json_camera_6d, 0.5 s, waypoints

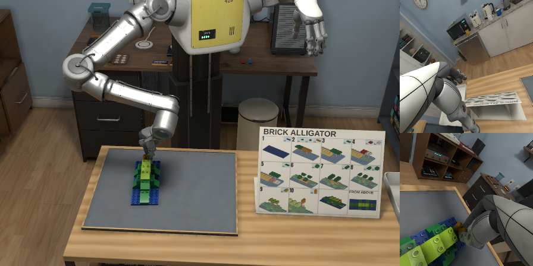R -191 79 1846, -1 78 62, -52 -54 66, 3, tips 16 37 134, 17 62 135, 7 49 68, -11 47 60. L 321 -280 1539, -1 81 59, -36 -55 76, 104, tips 9 10 133, 25 -112 135, 6 -113 135, -11 -113 131. Base. Camera 1222, 1 -81 -58
{"right": {"position": [-0.191, 0.079, 1.846], "rotation": [-0.851, 0.320, -0.416, -0.525, -0.537, 0.661], "gripper": 0.003, "thumb": [0.016, 0.037, 0.134], "index": [0.017, 0.062, 0.135], "middle": [0.007, 0.049, 0.068], "ring": [-0.011, 0.047, 0.060]}, "left": {"position": [0.321, -0.280, 1.539], "rotation": [-0.934, 0.205, -0.293, -0.358, -0.548, 0.756], "gripper": 0.104, "thumb": [0.009, 0.010, 0.133], "index": [0.025, -0.112, 0.135], "middle": [0.006, -0.113, 0.135], "ring": [-0.011, -0.113, 0.131]}, "base": [0.000, 0.000, 0.000]}

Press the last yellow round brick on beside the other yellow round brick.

{"right": {"position": [-0.192, 0.081, 1.847], "rotation": [-0.852, 0.319, -0.416, -0.524, -0.537, 0.661], "gripper": 0.000, "thumb": [0.017, 0.063, 0.123], "index": [0.022, 0.035, 0.122], "middle": [0.007, 0.048, 0.068], "ring": [-0.011, 0.046, 0.060]}, "left": {"position": [0.321, -0.279, 1.539], "rotation": [-0.934, 0.205, -0.293, -0.358, -0.549, 0.755], "gripper": 0.104, "thumb": [0.009, 0.010, 0.133], "index": [0.025, -0.112, 0.135], "middle": [0.006, -0.113, 0.135], "ring": [-0.011, -0.113, 0.131]}, "base": [0.000, 0.000, 0.000]}
